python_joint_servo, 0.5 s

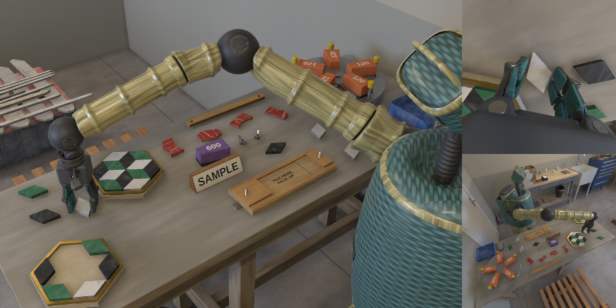R joints 116 16 48 68 -52 -72 -64, 924 -82 25, 0 0 -100, 98 18 0, 49. Torso joints 485. Base. Camera 341 913 1039, 13 -78 -62, -99 -17 0
arm.servo_j([2.030, 0.274, 0.842, 1.192, -0.903, -1.253, -1.116])
arm.gripper.move(0.049)
torso.move(0.485)
base.move(0.000, 0.000, 0.000)

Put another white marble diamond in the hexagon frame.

arm.servo_j([2.036, 0.277, 0.854, 1.189, -0.907, -1.269, -1.114])
arm.gripper.move(0.037)
torso.move(0.484)
